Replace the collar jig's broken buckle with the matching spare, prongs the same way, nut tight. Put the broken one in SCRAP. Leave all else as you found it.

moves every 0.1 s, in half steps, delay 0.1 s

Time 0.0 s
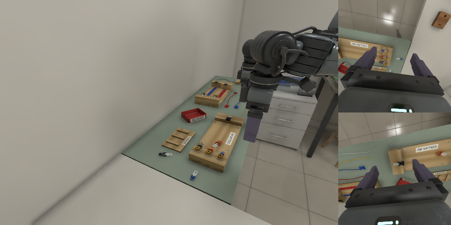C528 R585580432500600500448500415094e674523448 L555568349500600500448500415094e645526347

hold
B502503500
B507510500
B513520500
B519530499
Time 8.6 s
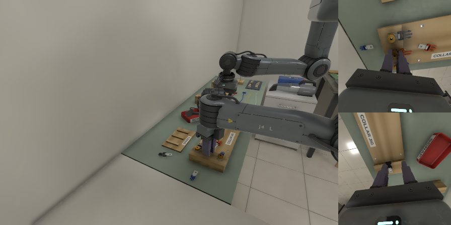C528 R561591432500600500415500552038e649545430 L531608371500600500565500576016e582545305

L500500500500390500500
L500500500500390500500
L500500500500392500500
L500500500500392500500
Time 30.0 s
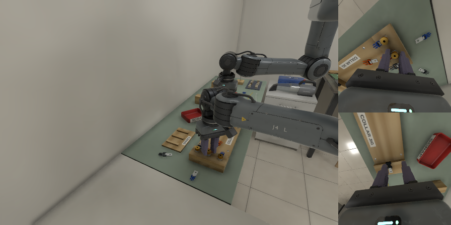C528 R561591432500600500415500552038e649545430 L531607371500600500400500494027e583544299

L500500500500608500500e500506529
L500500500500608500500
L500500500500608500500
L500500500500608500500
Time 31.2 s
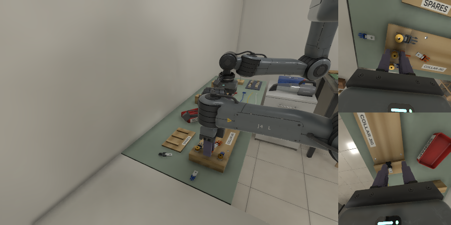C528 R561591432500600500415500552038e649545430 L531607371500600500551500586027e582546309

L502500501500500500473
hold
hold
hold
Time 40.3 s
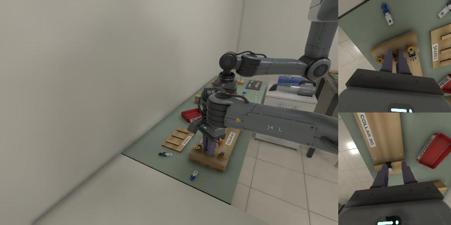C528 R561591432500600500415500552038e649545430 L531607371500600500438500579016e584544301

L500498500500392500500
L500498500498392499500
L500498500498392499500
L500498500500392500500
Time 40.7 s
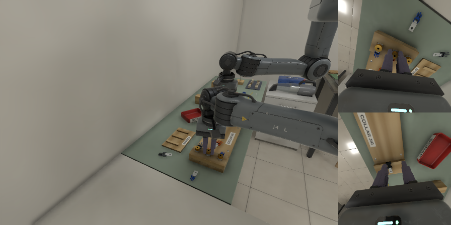C528 R561591432500600500415500552038e649545430 L531607371500600500400500507016e583544298

L500498500500392500500
L500498500501392498500
L500498500500390500500
L500498500500392500500
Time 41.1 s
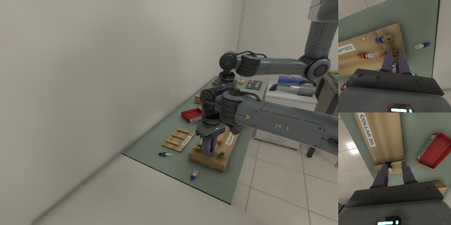C528 R561591432500600500415500552038e649545430 L532607371500600500428500431016e582544296

L500498500500392500500
L500498500500392500500
L500498500500392500500
L500498500500392500500
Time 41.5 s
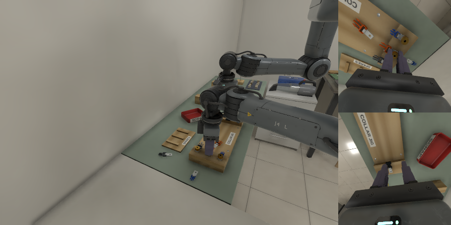C528 R561591432500600500415500552038e649545430 L532607371500600500503500400016e579544295

L500498500500392500500
L500498500500392500500
L500498500500392500500
L500498500500392500500
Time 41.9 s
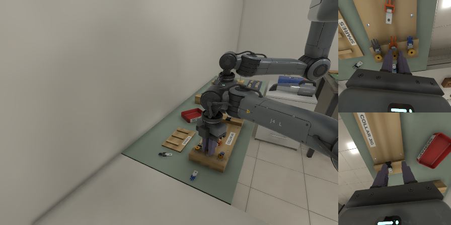C528 R561591432500600500415500552038e649545430 L531607371500600500576500435016e575545297

L500498500500392500500
L501498498500392500500
L501496498500392500500
L501496498500390500500e486500507
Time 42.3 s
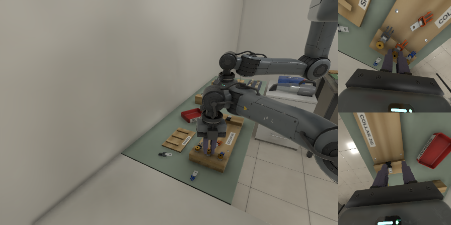C528 R561591432500600500415500552038e649545430 L531607371500600500599500513016e570545300

L501496498501390498500e495500504
L501496498500392500500e493500500
L501496498500400500500
L500498500500438500500
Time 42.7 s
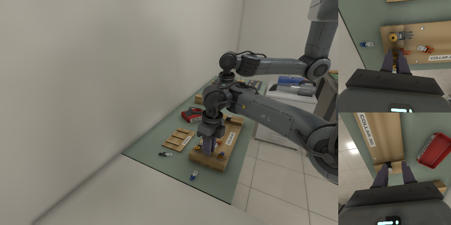C528 R561591432500600500415500552038e649545430 L531606371499600500558500582016e569545301

hold
L500502500498498499500
hold
L500500500
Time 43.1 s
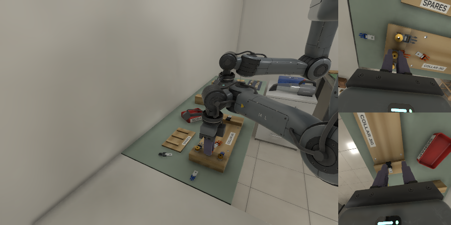C528 R561591432500600500415500552038e649545430 L531606371500600500550500587016e567545301

L500498500
L500488500e491498485
R498500499 L498478499e477496473
R495500489 L493464486e461490460
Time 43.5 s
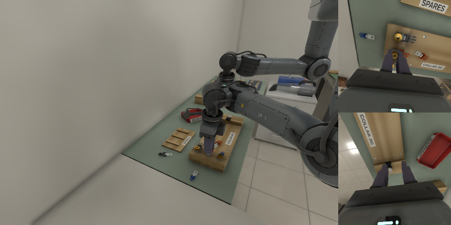C528 R561591432500600500415500552038e649545430 L531604371500600500550500586016e565545298

R489502476 L481454471e456486454
R479504455 L462466441e488486453
R471506435 L448486418e540490461
R467508423 L445496406e565494474
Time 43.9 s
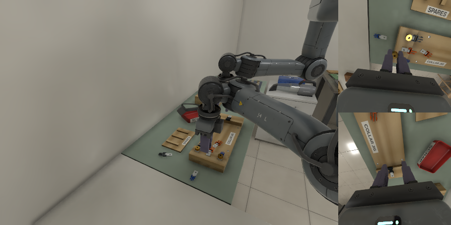C528 R556592423500600500415500552038e644546431 L524597359500600500550500586016e564542289

R465508419 L444500403e557496487
R463508418 L440500403e544498498
R463508418 L439498407e546502514
R464508416 L446498412
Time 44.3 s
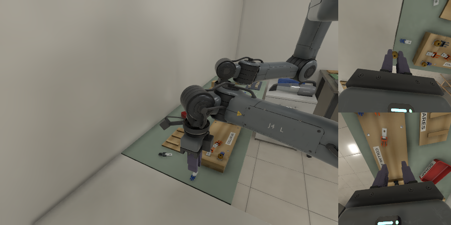C528 R548594404500600500415500552038e633546429 L511596338501600500550499586016e576542289

R464508416 L455500420
R461508417 L464500443
R462508420 L477500466
R467514430 L488500485
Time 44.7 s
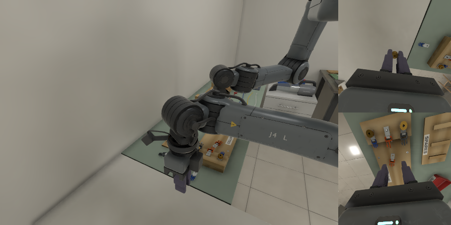C528 R540596386500600500415500552038e621546422 L503596324500600500550500586016e578543292

R471518442
R479518460
R486512474 L502500501
R493506488
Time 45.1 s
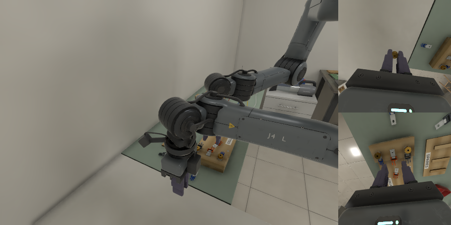C528 R535599376500600500415500552038e615545414 L503596324500600500550500586016e578543292

hold
hold
hold
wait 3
R500512500
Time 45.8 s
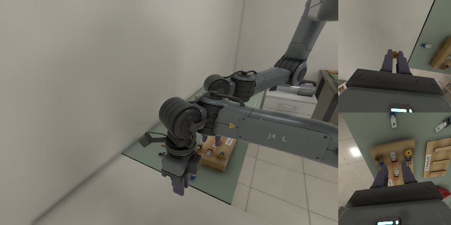C528 R535599376500600500415500552038e615545414 L503596324500600500550500586016e578543292

R502524501
R504536501
R503542502500498500500
R502534501
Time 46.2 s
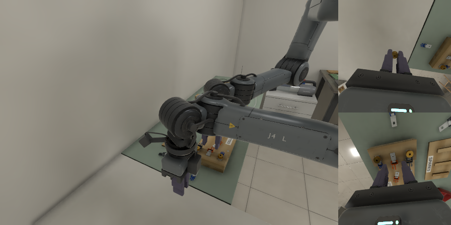C528 R535606376500600500415500552038e616545412 L503596324500600500550500586016e578543292

R500522500
R498510499
hold
R500500500
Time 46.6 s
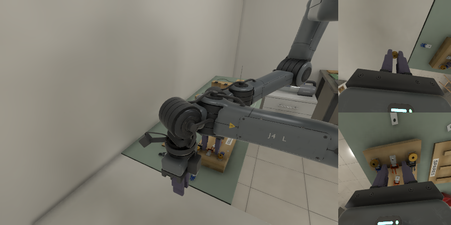C528 R535610376500600500414500552038e616545410 L503596324500600500550500586016e578543292

R500500500500500500462
hold
R500500500
hold
hold
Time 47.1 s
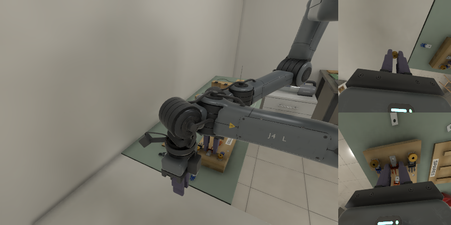C528 R535610376500600500414500552022e616545410 L503596324500600500550500586016e578543292

hold
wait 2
R500490500
R499478502
R500462507
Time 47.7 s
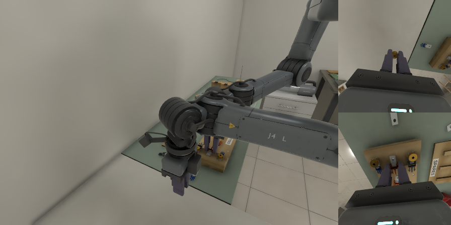C528 R535608376500600500414500552021e616545411 L503596324500600500550500586016e578543292

R500452519
R497466555500502500500 L500500500
R493488591
R492500610500504500500
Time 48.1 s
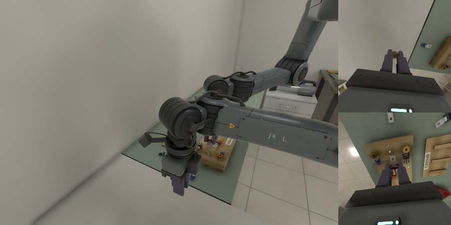C528 R534601385500600500415500552021e618545418 L503596324500600500550500586016e578543292

R492500610500506500500
R492500610501506498500
R492500610501506498500
R492500610502506501500
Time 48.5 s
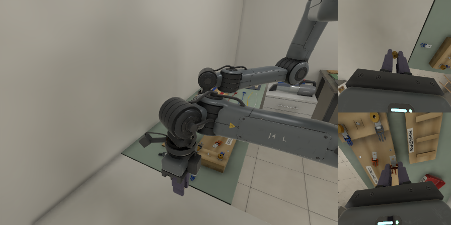C528 R533601410501600500417501556021e621546422 L503596324500600500550500586016e578543292

R492500610502506501500
R492500610500506500500
R491500609500506500500
R492500610502506501500
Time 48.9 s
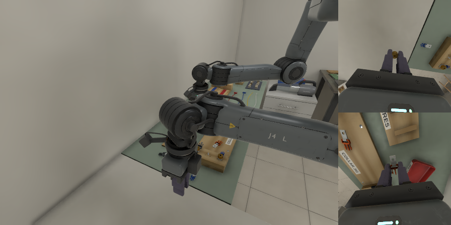C528 R531601434500600499420501560021e619546424 L503596324500600500550500586016e578543292

R492502607502506501500
R494512589500506500500
R495522566500506500500
R497528534
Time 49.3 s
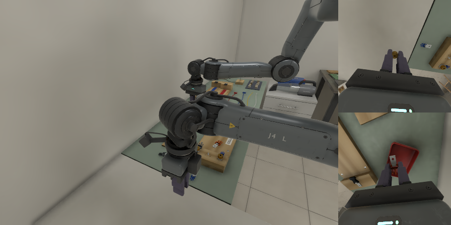C528 R530602456500600499423501563021e614544427 L503596324500600500550500586016e578543292

R499524509503502499500
R501514498
hold
hold
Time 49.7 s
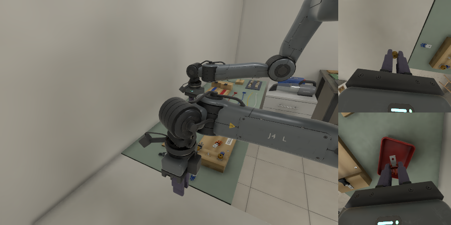C528 R529607458500600500423500564021e613544427 L503596324500600500550500586016e578543292

R500500500
R500502500
R500512500
R498524499
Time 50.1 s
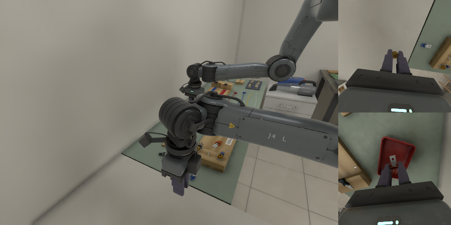C528 R530608458500600500424500564021e613544427 L503596324500600500550500586016e578543292

R498538499
R498546499e496500495
R499538497
R500522500499500502511
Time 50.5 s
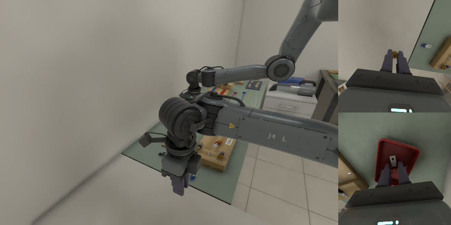C528 R529616458501600500424500564021e611544426 L503596324500600500550500586016e578543292

R500510500
R500502500500500500500
hold
hold
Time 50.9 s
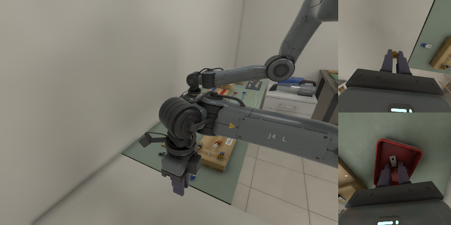C528 R529618458500600500424500564031e611544426 L503596324500600500550500586016e578543292

hold
hold
hold
R500490500
R500474500500500500506
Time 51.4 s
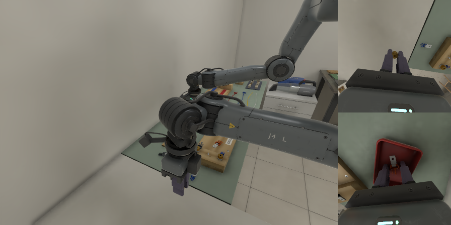C528 R529617458500600500424500564032e611544426 L503596324500600500550500586016e578543292

R500454500500502500500
R501440496
R507438476500504500500
R513446451500506500500
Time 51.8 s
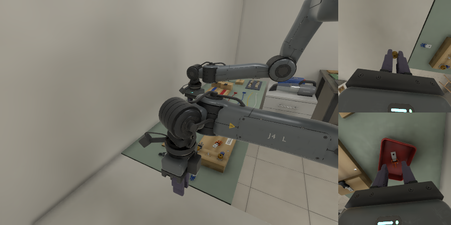C528 R530605456500600500425500566038e615545427 L503596324500600500550500586016e578543292

R521470421500506500500
R527492401498506499500
R531502391498506499500
R528504392500506500500
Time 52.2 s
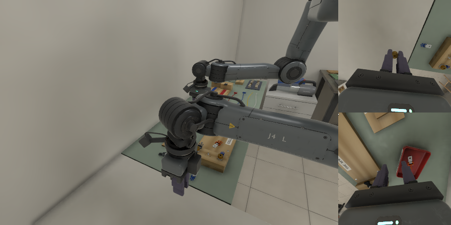C528 R535601435500600500428500569038e624546425 L503596324500600500550500586016e578543292

R527504393500506500500
R528502392500506500500
R528502392498506499500
R529502394498506499500
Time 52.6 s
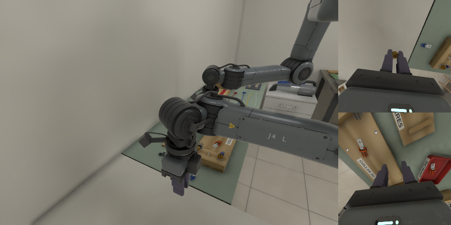C528 R542601411500600500431500573038e629547424 L503596324500600500550500586016e578543292

R526502407500506500500
R520500422500504500500
R513500444498504499500
R508500467
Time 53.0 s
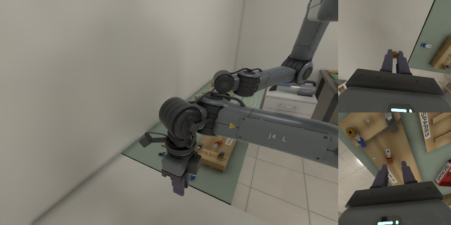C528 R546602394500600500434500575038e629547424 L503596324500600500550500586016e578543292

R504500486
hold
R500500500
hold
hold
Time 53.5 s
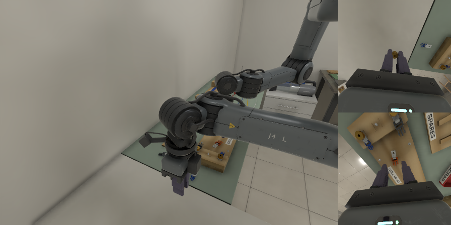C528 R547602392500600500434500576038e628547424 L503596324500600500550500586016e578543292

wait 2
R500508500
R500518500
R502532501
R502544501
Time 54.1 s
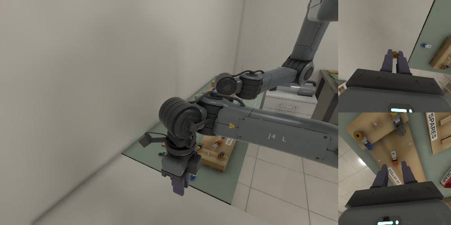C528 R547604392500600500434500576038e629547422 L503596324500600500550500586016e578543292

R502544501500502500500
R500536500
R500526500
R500516500
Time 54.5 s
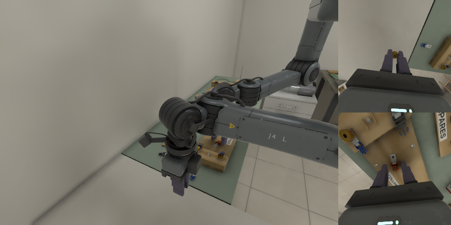C528 R547613392501600500435501576038e631547417 L503596324500600500550500586016e578543292

hold
R500502500
R500502500500500500462
hold
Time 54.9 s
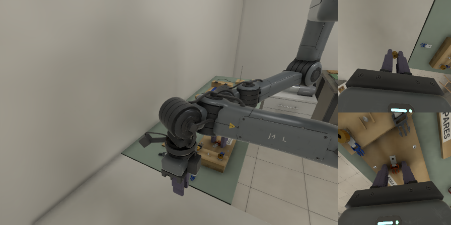C528 R547615392500600500435500576038e631547416 L503596324500600500550500586016e578543292

hold
hold
hold
hold
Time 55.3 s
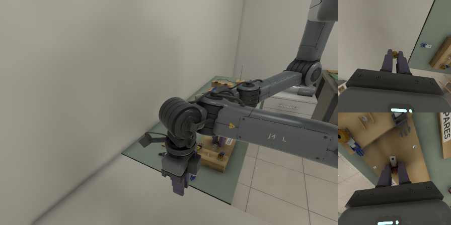C528 R547615392500600500435500576021e631547416 L503596324500600500550500586016e578543292

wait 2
R500486500
R500470500500498500500
R498450499500494500500
R491438492500488500500
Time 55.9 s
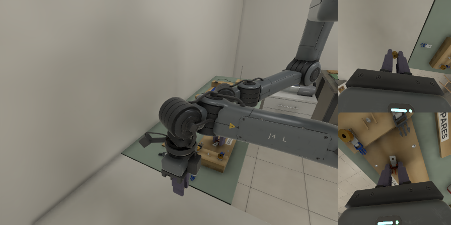C528 R547610392500600500434500575021e630547420 L503596324500600500550500586016e578543292

R469448463500482500500
R450470434500476500500
R446496426500472500500
R455518441500472500500
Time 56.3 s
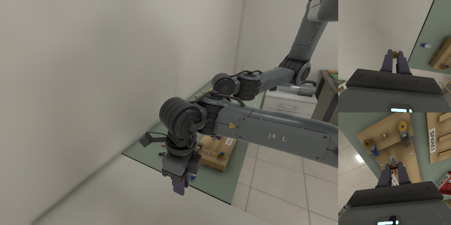C528 R540601382500600500423500564021e619546417 L503596324500600500550500586016e578543292

R475528469500478500500
R494526491499486502500
R502516501
R502506501500498500500
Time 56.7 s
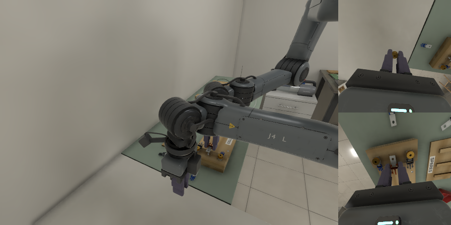C528 R535606376500600500415500552021e616545412 L503596324500600500550500586016e578543292

hold
hold
hold
hold
hold
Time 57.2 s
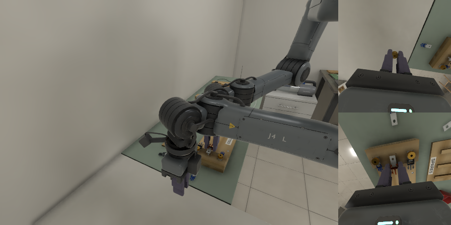C528 R535607376500600500415500552021e616545412 L503596324500600500550500586016e578543292

R500504500500498500500
R500506500
R500508500
R500508500
hold
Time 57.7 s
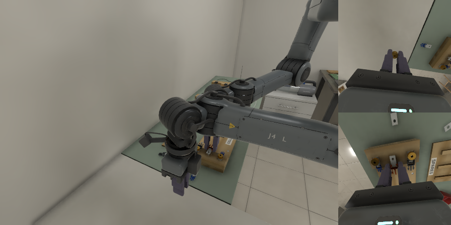C528 R535608376500600500414500551021e616545411 L503596324500600500550500586016e578543292

hold
hold
R500504500
R500506500
R500508500
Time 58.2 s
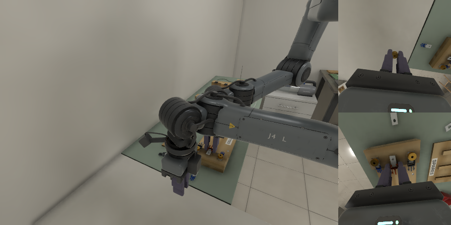C528 R535609376500600500414500551021e616545411 L503596324500600500550500586016e578543292

R500506500
R500504500
hold
hold
R500502500500500500515
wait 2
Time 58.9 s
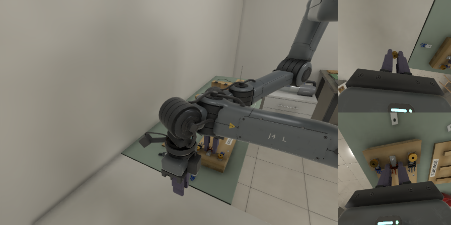C528 R535610376500600500414500551021e616545410 L503596324500600500550500586016e578543292

hold
hold
hold
hold
hold
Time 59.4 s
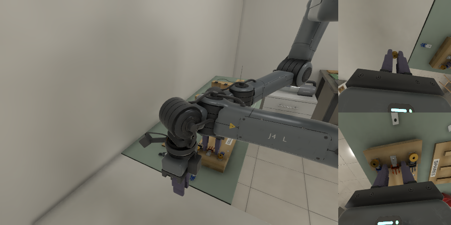C528 R535610376500600500414500551036e616545410 L503596324500600500550500586016e578543292

R497490501
R498476503
R504458512
R513446528 L502500501
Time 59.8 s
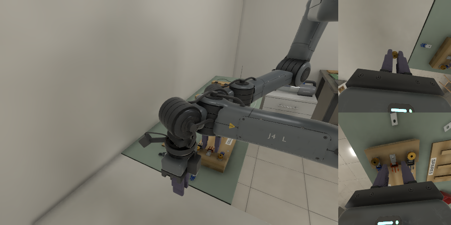C528 R535605377500600500414500551036e616545413 L503596324500600500550500586016e578543292

R526456555 L507500512
R537474582e556510549 L514502526
R544484596e567508544 L530504546
R546486597 L543504566
